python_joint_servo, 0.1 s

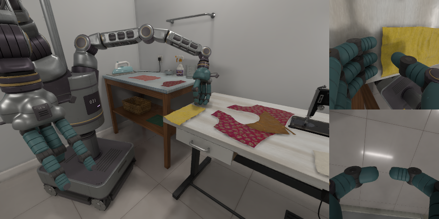R joints 22 24 -19 114 -16 31 -10, 478 -567 181, 0 -1 -100, 96 -28 0, 20, tips 0 -26 208, 37 164 206, 0 23 211, -37 164 206. L joints 9 72 -5 38 12 73 51, 908 186 152, -3 -46 -89, -42 -80 43, 29, tips 0 30 232, 37 -28 234, 0 -27 234, -37 -28 235. Torso joints 43. Camera 943 -834 514, -25 88 -39, 96 27 -2
right.servo_j([0.392, 0.422, -0.326, 1.991, -0.281, 0.533, -0.169])
right.gripper.move(0.020)
right.move_thumb(0.000, -0.026, 0.208)
right.move_index(0.037, 0.164, 0.206)
right.move_middle(0.000, 0.023, 0.211)
right.move_ring(-0.037, 0.164, 0.206)
left.servo_j([0.159, 1.264, -0.081, 0.663, 0.214, 1.272, 0.884])
left.gripper.move(0.029)
left.move_thumb(0.000, 0.030, 0.232)
left.move_index(0.037, -0.028, 0.234)
left.move_middle(0.000, -0.027, 0.234)
left.move_ring(-0.037, -0.028, 0.235)
torso.move(0.043)

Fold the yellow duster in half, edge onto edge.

right.servo_j([0.393, 0.422, -0.325, 1.991, -0.281, 0.533, -0.170])
right.gripper.move(0.021)
right.move_index(0.037, 0.165, 0.206)
right.move_ring(-0.037, 0.165, 0.206)
left.servo_j([0.138, 1.222, -0.099, 0.719, 0.193, 1.221, 0.884])
left.gripper.move(0.046)
left.move_thumb(0.000, 0.040, 0.232)
left.move_index(0.037, -0.038, 0.234)
left.move_middle(0.000, -0.037, 0.234)
left.move_ring(-0.037, -0.038, 0.235)
